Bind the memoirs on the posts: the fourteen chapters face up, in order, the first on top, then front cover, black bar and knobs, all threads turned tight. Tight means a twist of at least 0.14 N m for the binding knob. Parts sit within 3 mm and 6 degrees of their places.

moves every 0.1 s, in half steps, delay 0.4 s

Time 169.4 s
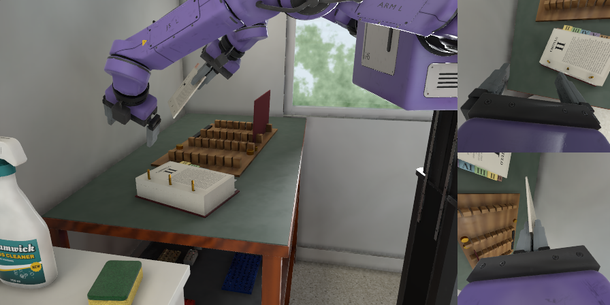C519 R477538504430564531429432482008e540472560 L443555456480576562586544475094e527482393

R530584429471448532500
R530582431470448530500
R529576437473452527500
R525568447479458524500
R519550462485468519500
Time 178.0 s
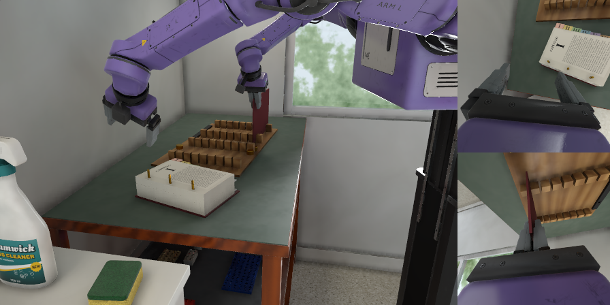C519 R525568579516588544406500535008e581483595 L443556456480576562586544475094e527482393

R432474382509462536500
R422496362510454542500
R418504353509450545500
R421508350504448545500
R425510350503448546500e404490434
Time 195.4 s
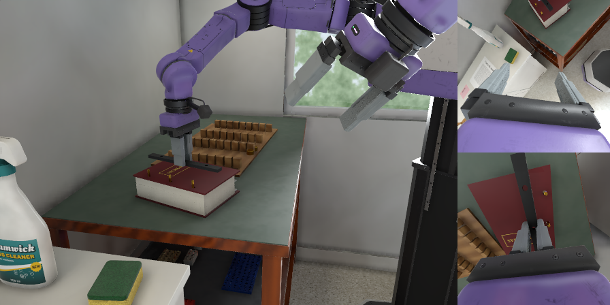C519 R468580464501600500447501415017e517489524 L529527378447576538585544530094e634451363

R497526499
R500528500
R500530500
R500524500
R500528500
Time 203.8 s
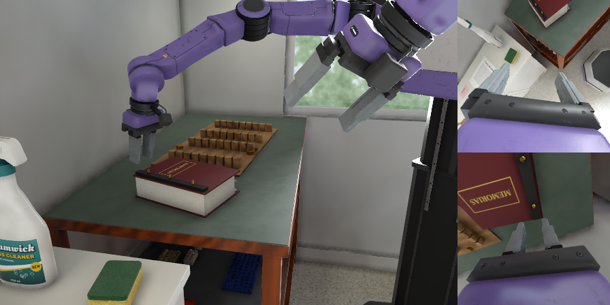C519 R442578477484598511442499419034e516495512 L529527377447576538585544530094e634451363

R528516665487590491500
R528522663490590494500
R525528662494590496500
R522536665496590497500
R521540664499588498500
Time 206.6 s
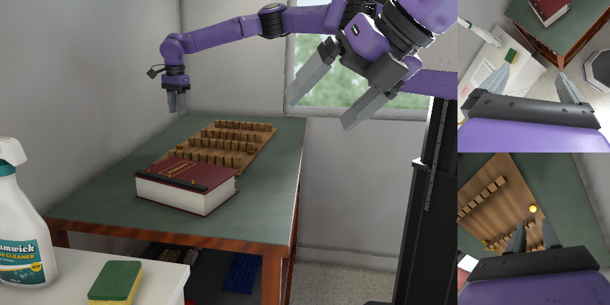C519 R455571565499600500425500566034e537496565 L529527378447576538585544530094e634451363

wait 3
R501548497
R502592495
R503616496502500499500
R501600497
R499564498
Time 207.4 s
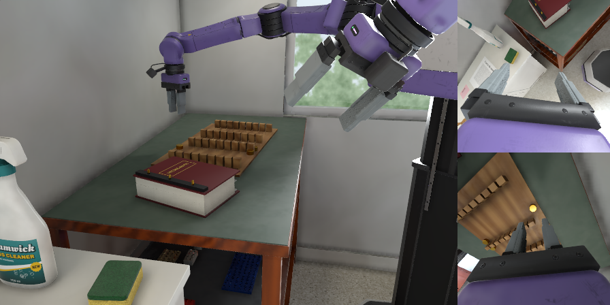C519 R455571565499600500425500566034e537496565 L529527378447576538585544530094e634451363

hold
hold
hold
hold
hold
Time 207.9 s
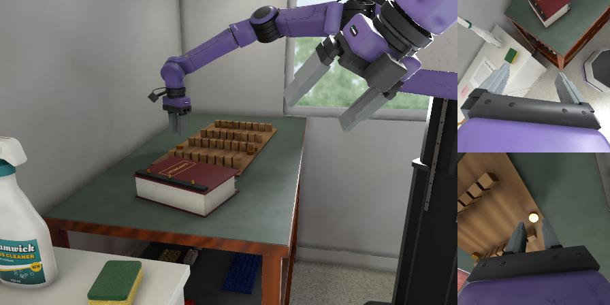C519 R455590564500600500425500566034e531499558 L529527378447576538585544530094e634451363

hold
R500478500
R502452499
R502418499
R502402499
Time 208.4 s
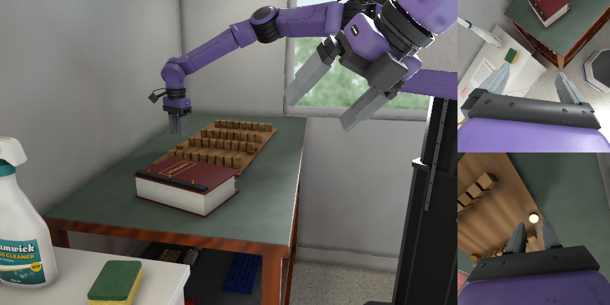C519 R455590564500600500425500566034e531499558 L529527378447576538585544530094e634451363

R501412502
R501436502
R500466500
hold
hold
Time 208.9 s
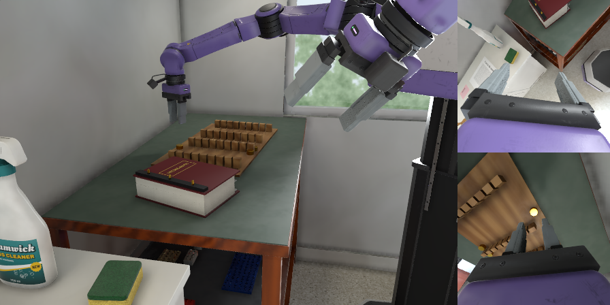C519 R455577564499600500425499566034e535496563 L529527378447576538585544530094e634451363

hold
hold
hold
hold
hold
hold
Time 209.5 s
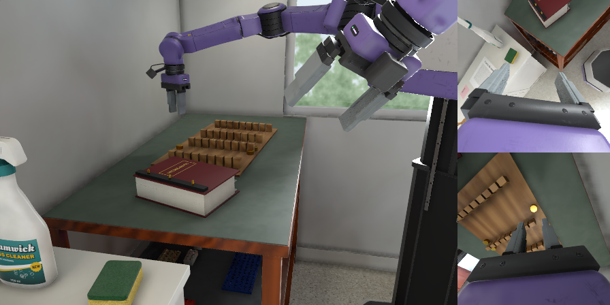C519 R455570564500600500425500566034e537496565 L529527378447576538585544530094e634451363

R500546500
R501592502
R501614502
R499600503
R498562501
R501530502
R502506499
hold
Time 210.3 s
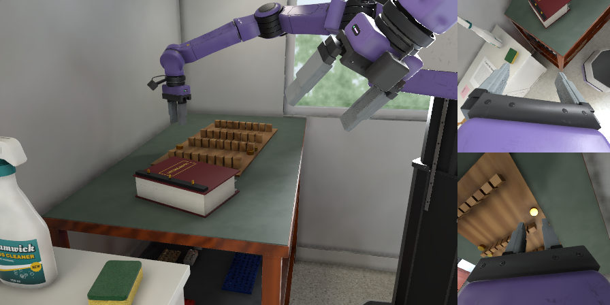C519 R455582564500600501425500566034e533497561 L529527378447576538585544530094e634451363

hold
hold
hold
R500476500
R500450500
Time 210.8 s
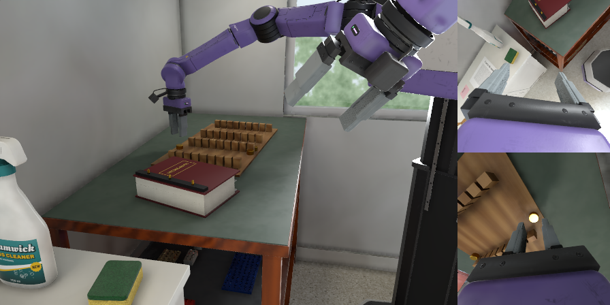C519 R455590564500600500425500566034e531499558 L529527378447576538585544530094e634451363

R500418500
R502402499
R503412501
R503434501
R501466502499500498500
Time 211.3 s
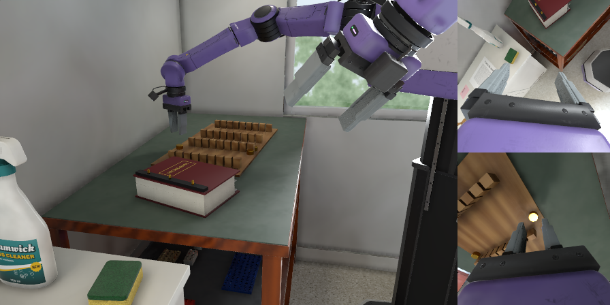C519 R455587564500600500425500566034e532498559 L529527378447576538585544530094e634451363

R500486500
hold
hold
hold
hold
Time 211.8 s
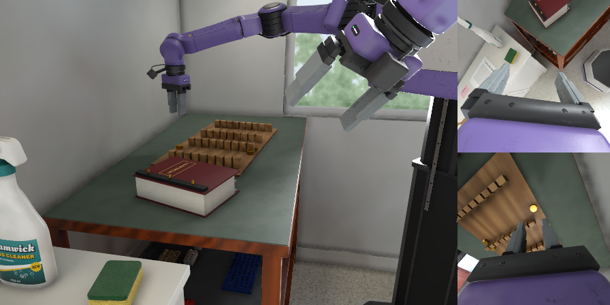C519 R455571564499600500425500566034e537496565 L529527378447576538585544530094e634451363

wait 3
R500546500
R500592500
R500614500
R497600499
R498564501
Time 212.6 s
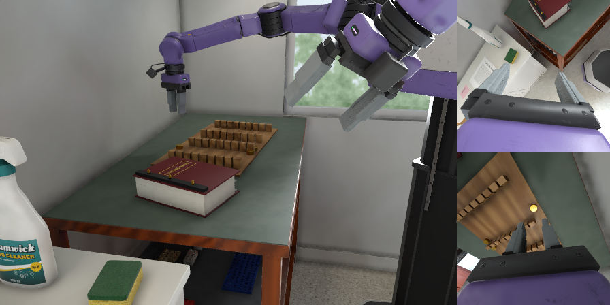C519 R455570564500600500425500566034e537495565 L529527378447576538585544530094e634451363

hold
hold
hold
hold
R499500498
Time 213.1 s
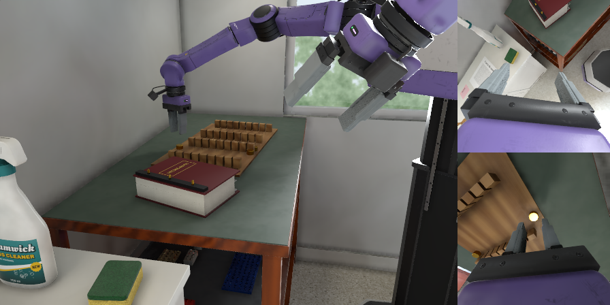C519 R455590564501600500425501566034e531499558 L529527378447576538585544530094e634451363

hold
hold
hold
hold
hold
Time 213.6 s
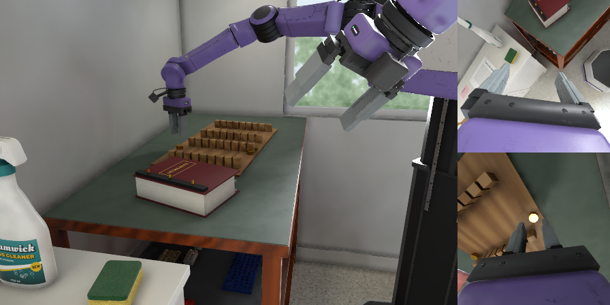C519 R455590564500600500425500566034e531499557 L529527378447576538585544530094e634451363

R500478500
R500452500
R500420500
R503402501
R503412501
R502434499
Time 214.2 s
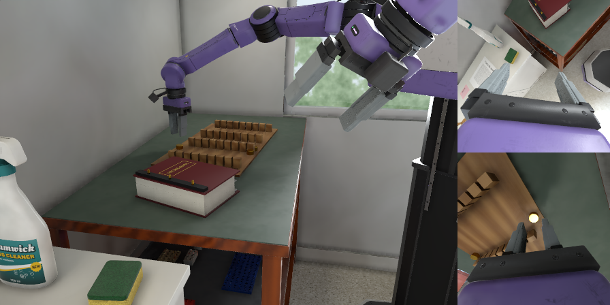C519 R455590564500600500425500566034e531499558 L529527378447576538585544530094e634451363

R500466500
hold
hold
hold
hold
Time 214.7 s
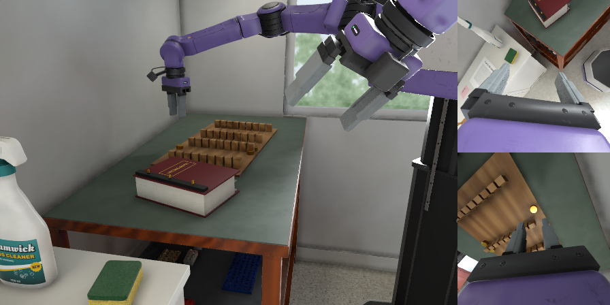C519 R455572564500600500425500566034e536495565 L529527378447576538585544530094e634451363

hold
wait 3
R502546499
R502592499
R502616499
R497600499
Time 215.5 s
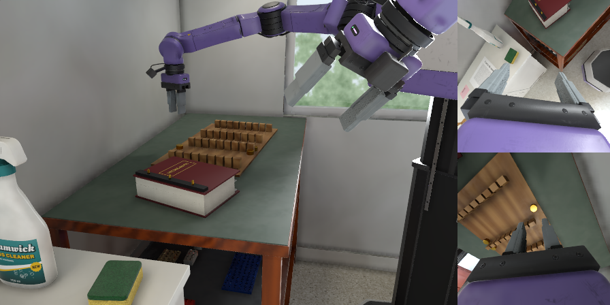C519 R455570564500600500425500566034e537495565 L529527378447576538585544530094e634451363

R498564501
R500528500
hold
hold
hold
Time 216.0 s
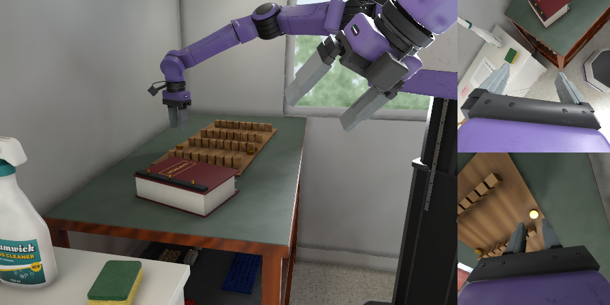C519 R455587564501600500425501566034e531497559 L529527378447576538585544530094e634451363

hold
hold
R500478500
R502452499
R500420500
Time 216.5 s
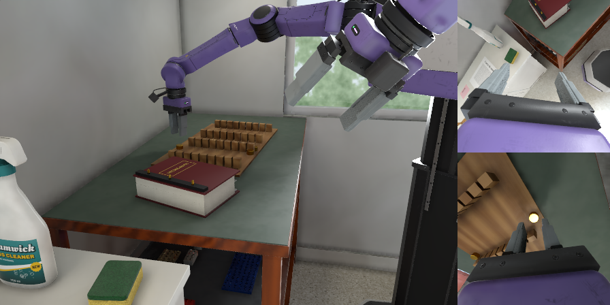C519 R455590564500600500425500566034e530499557 L529527378447576538585544530094e634451363

R502404499
R503412501
R503436501
R501466502
R500486500
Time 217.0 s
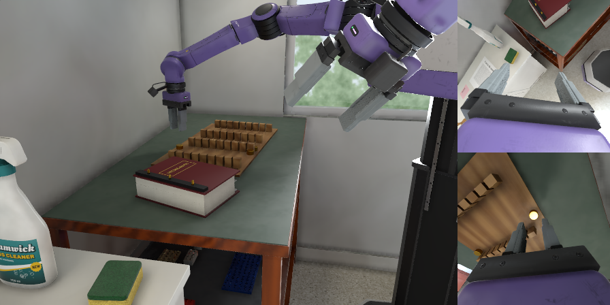C519 R455584564500600500425500566034e533496560 L529527378447576538585544530094e634451363

hold
hold
hold
hold
hold
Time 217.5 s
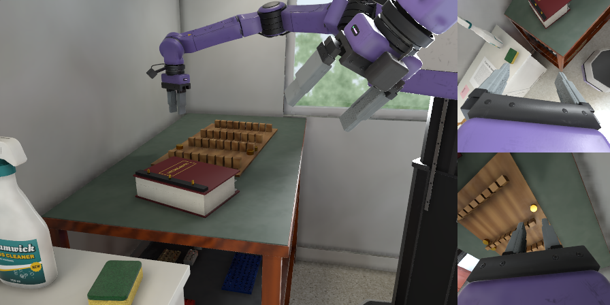C519 R455571564500600500425500566034e537495565 L529527378447576538585544530094e634451363

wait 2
R500546500
R500592500
R500614500
R497600499
R497564499
R500530500
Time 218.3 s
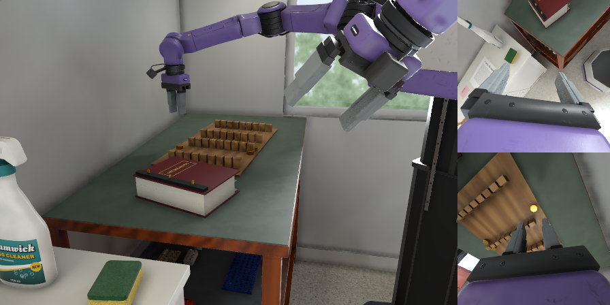C519 R455572564500600500425500566034e536495564 L529527378447576538585544530094e634451363

hold
hold
hold
hold
hold
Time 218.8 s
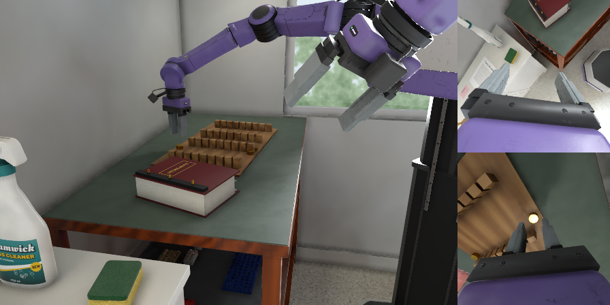C519 R455590564501600500425501566034e530499557 L529527378447576538585544530094e634451363

R502476499
R502450499
R502418499
R503402501
R500412500
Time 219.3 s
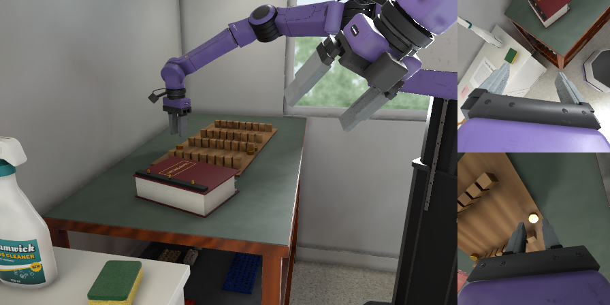C519 R455591564500600500425500566034e530499557 L529527378447576538585544530094e634451363

R500434500
R500464500
hold
hold
hold
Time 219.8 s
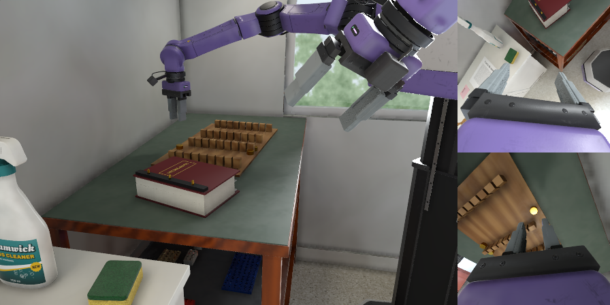C519 R455575564499600500425500566034e536495564 L529527378447576538585544530094e634451363

hold
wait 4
R502548499
R502592499
R500616500
R497600499
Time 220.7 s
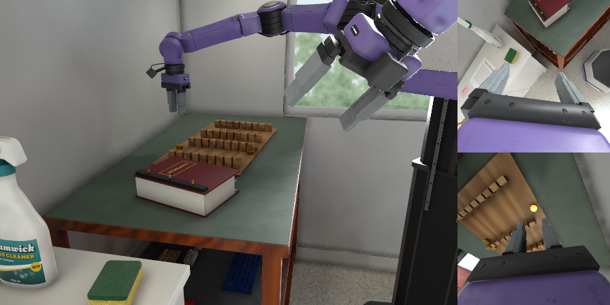C519 R455570564500600500425500566034e537495565 L529527378447576538585544530094e634451363

R497564499
R500530500
hold
hold
hold
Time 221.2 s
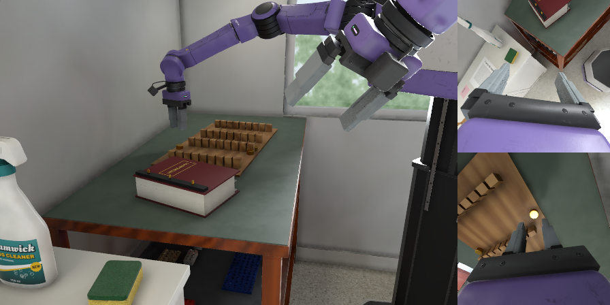C519 R455587564501600500425501566034e531497558 L529527378447576538585544530094e634451363

R500500500
hold
hold
hold
hold
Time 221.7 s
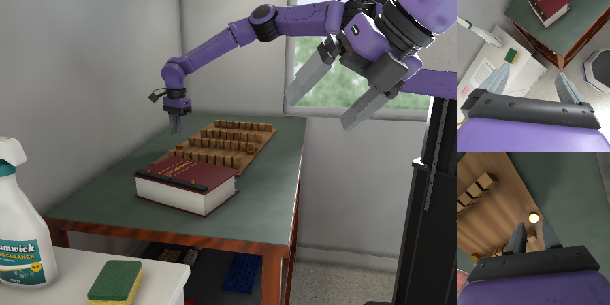C519 R455590564500600500425500566034e530498557 L529527378447576538585544530094e634451363

R502478499
R500452500
R500418500
R502402499
R502410499
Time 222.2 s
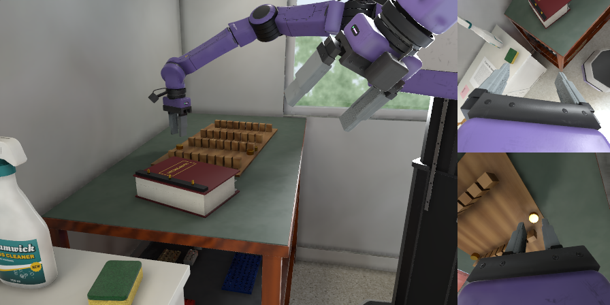C519 R455590564500600500425500566034e530498557 L529527378447576538585544530094e634451363

R502434499
R500464500
R500486500
hold
hold
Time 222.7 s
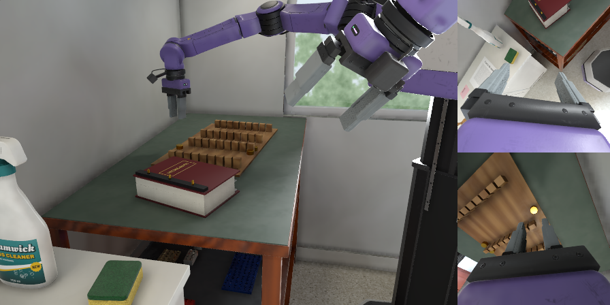C519 R455573564499600500425500566034e536495564 L529527378447576538585544530094e634451363

hold
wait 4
R500516500
R500536500
R500564500
R500582500
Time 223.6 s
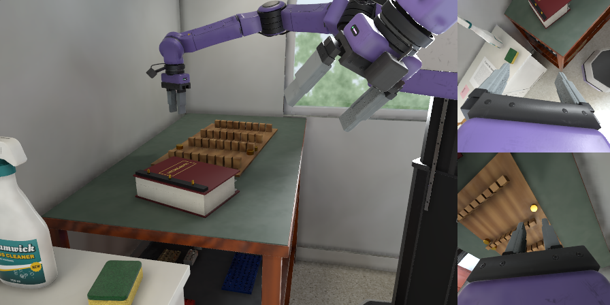C519 R455570564500600500425500566034e537494565 L529527378447576538585544530094e634451363

R500594500
R500596500
R498594501
R498590501
R498572501501500502500
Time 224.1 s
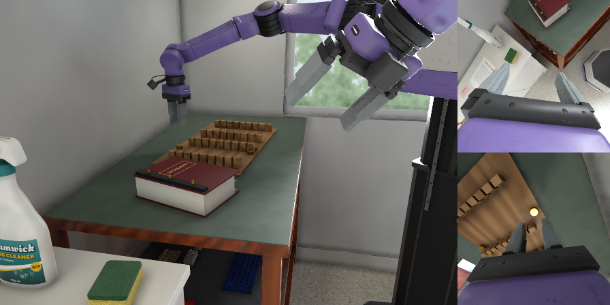C519 R455582564500600500425500566034e534495561 L529527378447576538585544530094e634451363

R500550500
R500526500
hold
hold
hold
